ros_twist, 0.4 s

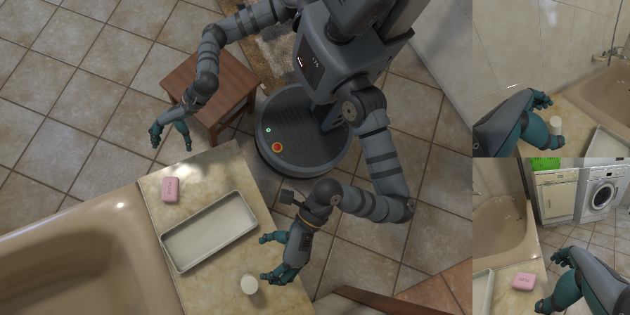R 560 37 686, 28 55 -78, 85 -53 -7, 86, tips 15 -3 124, 21 98 126, 4 98 125, -12 97 122, -28 98 105. L 449 423 776, 61 -11 -78, -35 -93 -14, 67, tips 15 -10 126, 21 -90 126, 4 -92 125, -12 -96 122, -28 -96 107. Camera 508 394 1576, -11 -27 -96, -92 40 0

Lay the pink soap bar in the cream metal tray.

right_twist: {linear: {x: 0.083, y: 0.137, z: -0.070}, angular: {x: -0.59, y: -0.10, z: 0.20}}
right_gripper: {position: 0.086}
right_thumb: {thumb_x: 0.000, thumb_y: 0.000, thumb_z: 0.000}
right_index: {index_x: 0.000, index_y: 0.000, index_z: 0.000}
right_middle: {middle_x: 0.000, middle_y: 0.000, middle_z: 0.000}
right_ring: {ring_x: 0.000, ring_y: 0.000, ring_z: 0.000}
right_little: {little_x: 0.000, little_y: 0.000, little_z: 0.000}
left_twist: {linear: {x: 0.033, y: 0.089, z: -0.129}, angular: {x: 0.32, y: 0.41, z: -0.20}}
left_gripper: {position: 0.082}
left_thumb: {thumb_x: -0.002, thumb_y: 0.020, thumb_z: -0.002}
left_index: {index_x: 0.000, index_y: -0.008, index_z: -0.001}
left_middle: {middle_x: 0.000, middle_y: -0.007, middle_z: 0.000}
left_ring: {ring_x: 0.000, ring_y: 0.000, ring_z: 0.000}
left_little: {little_x: 0.000, little_y: 0.000, little_z: 0.000}
